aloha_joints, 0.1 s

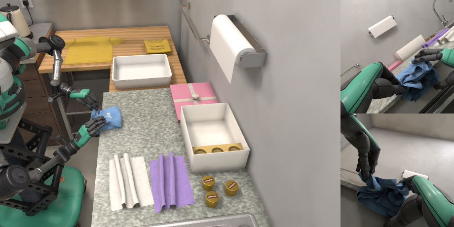R joints 45 46 -97 106 -96 -71 142, 446 -35 -4, 84 51 -21, 24 0 97, 93, tips 15 -7 124, 21 101 125, 4 101 125, -13 101 121, -28 101 104. L joints 67 63 -101 143 -30 -63 98, 415 64 33, 57 -25 -78, -75 24 -62, 0, tips 18 -40 126, 16 -55 127, 3 -48 126, -12 -47 122, -28 -49 109. Torso joints 232. Base. Camera 655 -1043 890, 10 76 -64, 99 -13 0
[1.161, 1.092, -1.768, 2.490, -0.516, -1.107, 1.707, 0.00, 0.018, -0.040, 0.126, 0.016, -0.055, 0.127, 0.003, -0.048, 0.126, -0.012, -0.047, 0.122, -0.028, -0.049, 0.109, 0.790, 0.809, -1.695, 1.847, -1.676, -1.245, 2.483, 0.97, 0.015, -0.007, 0.124, 0.021, 0.101, 0.125, 0.004, 0.101, 0.125, -0.013, 0.101, 0.121, -0.028, 0.101, 0.104, 0.232, 0.000, 0.000, 0.000]

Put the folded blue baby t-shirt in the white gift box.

[1.161, 1.092, -1.768, 2.490, -0.516, -1.107, 1.707, 0.00, 0.018, -0.069, 0.115, 0.020, -0.035, 0.119, 0.005, -0.041, 0.122, -0.012, -0.048, 0.122, -0.028, -0.050, 0.109, 0.792, 0.807, -1.692, 1.843, -1.673, -1.243, 2.485, 0.97, 0.015, -0.007, 0.124, 0.021, 0.101, 0.125, 0.004, 0.101, 0.125, -0.012, 0.101, 0.121, -0.027, 0.101, 0.104, 0.232, 0.000, 0.000, 0.000]
